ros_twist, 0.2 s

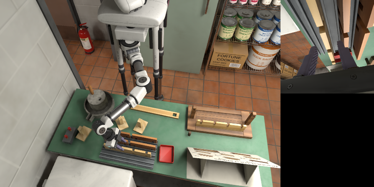R 874 89 122, 0 46 -89, -100 1 0, 41. Base. Camera 1291 368 1321, -55 -18 -82, -22 97 -6

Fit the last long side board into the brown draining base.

twist: {linear: {x: 0.003, y: -0.002, z: -0.001}, angular: {x: 0.00, y: 0.00, z: 0.00}}
gripper: {position: 0.041}
cmd_vel: {linear: {x: 0.000, y: 0.000}, angular: {z: 0.00}}
